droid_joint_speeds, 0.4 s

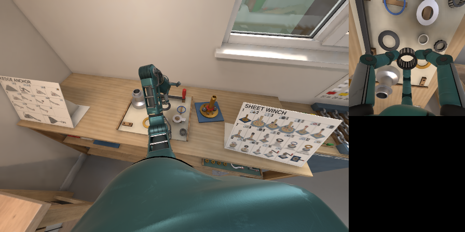R joints 8 43 95 -28 -104 -153, 580 -124 170, 0 -3 -100, -63 78 -2, 37, tips 0 -26 152, 23 14 152, -23 13 152. Torso joints 621. Base. Camera 97 -24 704, 53 -19 -83, -33 -94 0

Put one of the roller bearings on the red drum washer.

[0.45, 0.20, -0.16, -0.04, -0.09, 0.03, 0.85, 0.000, 0.000, 0.000, 0.000, 0.000, 0.000, 0.000, 0.000, 0.000, 0.000, 0.000, 0.000, 0.000]
